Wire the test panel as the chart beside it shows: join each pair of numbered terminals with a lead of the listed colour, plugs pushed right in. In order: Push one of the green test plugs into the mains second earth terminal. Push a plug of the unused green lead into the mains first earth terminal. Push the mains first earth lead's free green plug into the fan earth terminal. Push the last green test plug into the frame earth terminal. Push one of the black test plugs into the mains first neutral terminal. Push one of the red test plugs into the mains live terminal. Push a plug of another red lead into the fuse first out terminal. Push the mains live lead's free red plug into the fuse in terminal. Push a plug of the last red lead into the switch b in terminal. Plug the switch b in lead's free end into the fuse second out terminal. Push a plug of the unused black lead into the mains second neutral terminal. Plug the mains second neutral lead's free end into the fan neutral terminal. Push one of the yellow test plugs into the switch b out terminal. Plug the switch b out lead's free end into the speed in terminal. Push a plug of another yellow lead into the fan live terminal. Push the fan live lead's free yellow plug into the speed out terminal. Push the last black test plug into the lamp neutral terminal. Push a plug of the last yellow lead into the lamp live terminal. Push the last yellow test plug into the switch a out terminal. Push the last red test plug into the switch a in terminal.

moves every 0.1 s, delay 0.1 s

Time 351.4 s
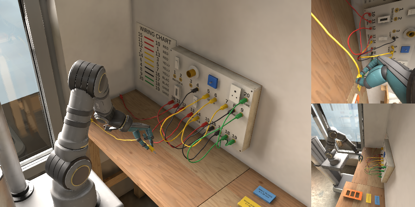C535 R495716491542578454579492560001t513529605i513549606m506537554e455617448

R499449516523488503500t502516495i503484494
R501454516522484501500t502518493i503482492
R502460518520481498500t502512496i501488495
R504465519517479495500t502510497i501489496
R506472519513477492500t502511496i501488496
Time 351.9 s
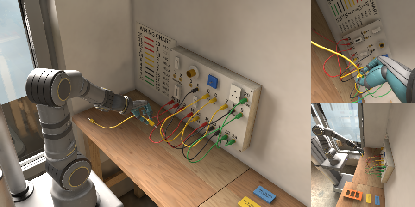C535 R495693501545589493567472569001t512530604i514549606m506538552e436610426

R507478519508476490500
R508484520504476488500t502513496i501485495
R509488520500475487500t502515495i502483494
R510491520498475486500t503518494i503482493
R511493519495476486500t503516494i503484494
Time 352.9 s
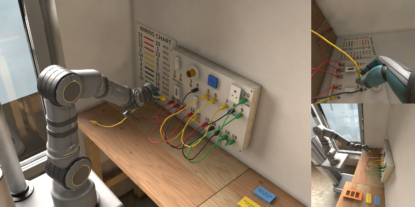C535 R505680520560571537483465592001t513530605i513548606m506538552e443610427

R519501516487477489500
R522501517487477489500
R525502518487477490500
R529503521487478492500
R531504523489481494500
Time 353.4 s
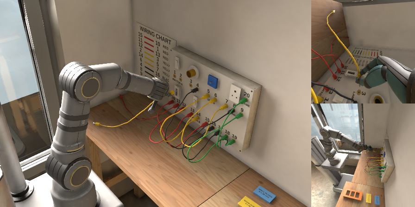C535 R514680528557569544450487585001t513530604i514548606m506538552e453613437

R530504523493487496500
R527504522
R521503519499498499500
R516502514
R509500508
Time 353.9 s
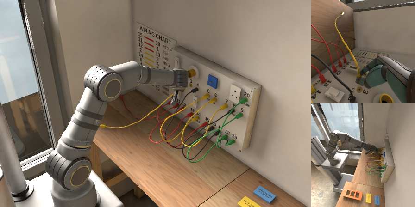C535 R528682539553571547434500575001t513530604i514548606m506538552e465621450

Rt502515495i502484494
Rt502510497i501489496
hold
hold
hold
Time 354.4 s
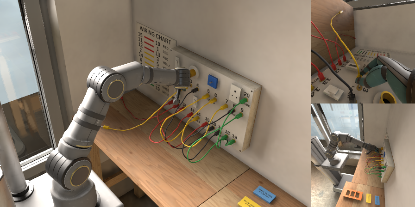C535 R529683540553571547434500575002t514529605i513549606m506538552e467623452

hold
hold
hold
hold
hold
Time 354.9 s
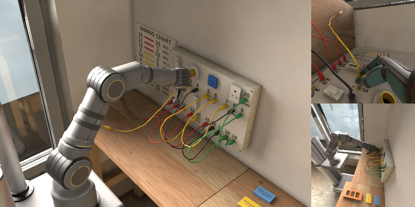C535 R529682540553571547434500575002t514529605i513549606m506538552e467623451

hold
R501501501
R502501502
R503501503
R504500502
R504500502t500511496
R504500502
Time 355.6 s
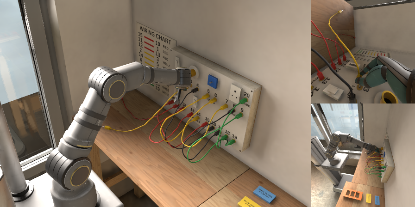C535 R530683542553571547434500575002t514529605i513549606m506538552e468624452

R504500502
R503499502
hold
Rt501512496
Rt501514495i503487495
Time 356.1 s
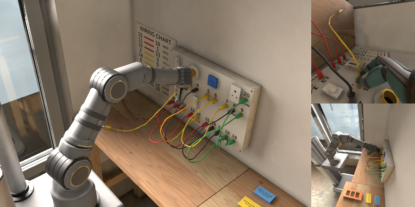C535 R531683542553571547434500575002t513529604i513549606m506538552e469625453

Rt501516494i503484494
Rt501518494i503482493
R502500501t501514495i501485494
R503500502500501500500t501515495i501484494
R505500503499502500500
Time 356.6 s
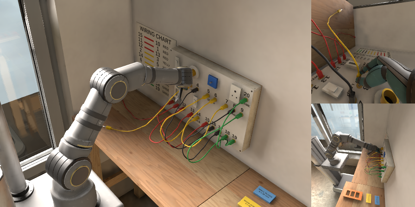C535 R531683543553571547434500575001t514530604i515549606m506538552e469625453

R507500504t501518493i502480492
R508500505500501501500t501520492i502477490
R509500505t502523490i502474487
R509500505t502526488i503472485
R511501506t502528486i505470484
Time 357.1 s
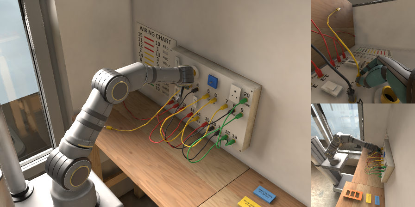C535 R533683544553572545435500576000t514531604i514549606m506538552e470627455

R512501506t502529485
R513501506500501499500t501529485
R511501505i506470483
hold
hold
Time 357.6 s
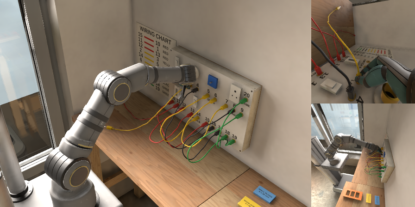C535 R535682545553572545435500576000t517531604i514548606m506538552e471629457

hold
R503502501t499519492i504479490
R499502498500500500500t500505499i501495499
R499502498t500499500i500501500
R500501499t500499500i500501500
Rt501499499i500501499
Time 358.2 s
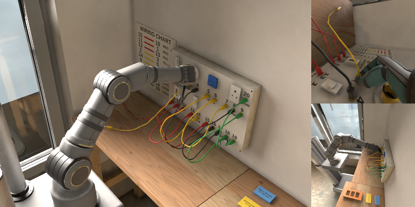C535 R534683545553572545435500576002t517529605i513550606m506538552e471628456

R499500499t501498500i500502500
R495495496500500501500t500494500i500507500m500500502
R490490492500501503500t497493500i499506499m500498504
R481485487499504507500t496496500i499503499m500498506
R472485484498506513500t496499500m500499503
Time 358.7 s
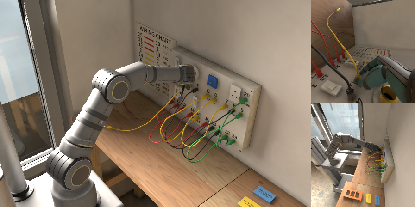C535 R533682544552572545435499576008t517525604i513555606m506538553e469626455

R465487484497509518500i500499500m500500506
R463491487496511523500
R464496489495512525500
R465500491495513527500
R467505492495513527500
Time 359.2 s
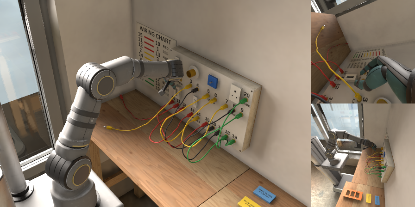C535 R516677537534587535450486585011t513523604i513556605m506536561e460619448

R471508492496513527500
R474513492496513526500
R477517491496513526500
R479521491496512526500
R481524490496512527500
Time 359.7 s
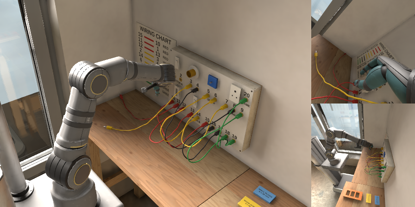C535 R502681534504597526475476594011t513523604i513556605m506536562e457616446

R483528490496513527500
R484530489497513526500
R484532488497513526500
R484535486497512526500
R484537486497512527500
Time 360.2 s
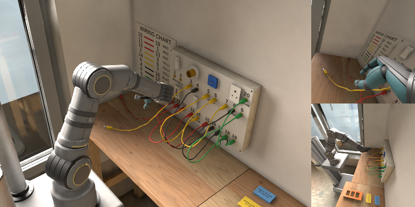C535 R492693529468592524506477597011t513523604i513556605m506536562e459618448

R483539486497512527500
R482541486496512526500
R481543487496512525500
R481543490497510521500
R483541495498508516500
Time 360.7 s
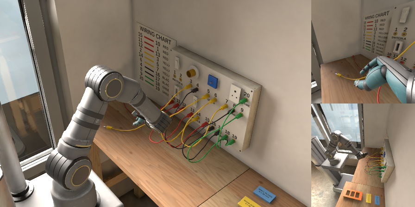C535 R482711523437572529533490594011t513523604i513556605m506536562e467624453

R486533499499504510500
R489523501
R493512502
hold
R500500500
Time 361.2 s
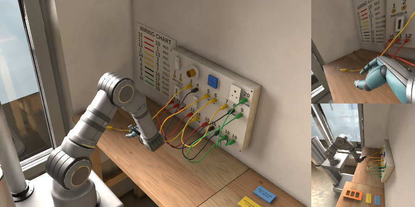C535 R475727522427559534542500591011t513523604i513556605m506536562e473632459

R501499499500501500500
hold
hold
hold
B501504500
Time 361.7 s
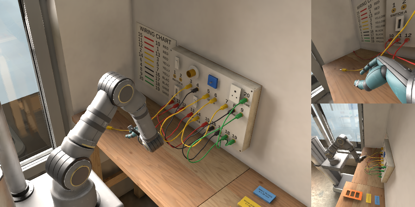C535 R475727522427559535543500590011t513523604i513556605m506536562e473632459

B504515500
B508531500
B511544500
B512550501
B512550501
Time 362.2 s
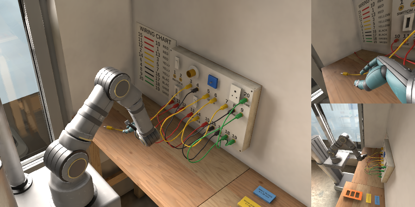C535 R471727529427559535543500590011t513523604i513556605m506536562e468632469

B511544500
B508532500
B504515500
hold
hold
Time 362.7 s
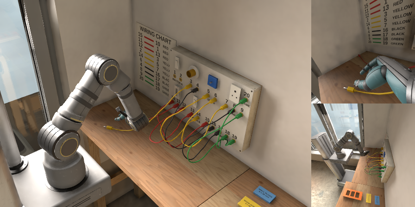C535 R461727552427559534543500590011t513523604i513556605m506536562e459632488

hold
hold
hold
hold
R496506502500499500500
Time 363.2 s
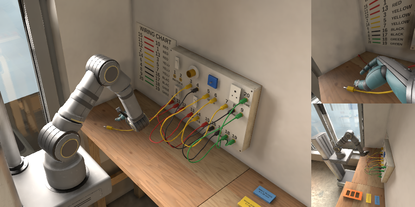C535 R461727551427559535543500590011t513523604i513556605m506536562e460632487

R491513505
R487521508500498500500
R486525509500497500500
R485527509500496500500
R485527508500496500500
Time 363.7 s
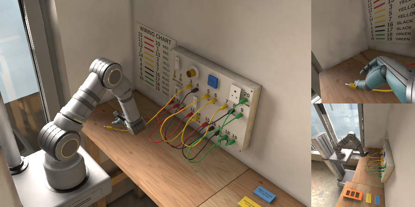C535 R456735554426559532540500592011t513523604i513556605m506536562e461637491

R487525507
R490523506500499500500
R493518504
R495513502
hold
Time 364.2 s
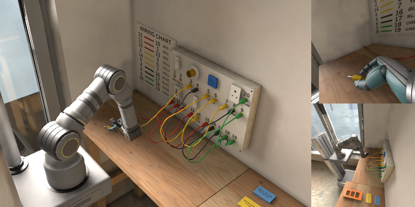C535 R451746557425559530537500593011t513523604i513556605m506536562e463646497

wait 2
Rt499502500i500498500
Rt499505500i500495500
hold
Rt499505500i500495500
Rt499505500i500494500
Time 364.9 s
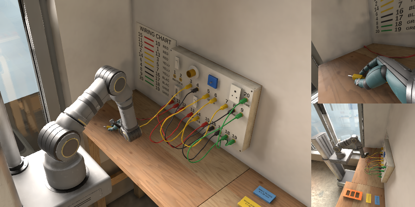C535 R451747557425559530537500593006t514526605i513553606m506536562e463648498

Rt499505500i501494500
Rt499505500i501493500
Rt499505498i500493497
Rt500512495i502486494m500500498
Rt501520492i504479490m500500497
